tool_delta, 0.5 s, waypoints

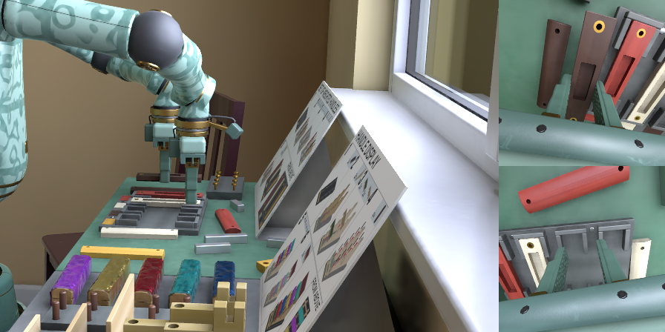R -102 399 1595, 0 100 0, 11 0 -99, 39. L -171 405 1786, 0 100 1, 3 1 -100, 29. Camera 460, 1 21 98, 100 -4 0

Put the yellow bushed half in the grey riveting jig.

R570605501500500482500 L498623499499501504471
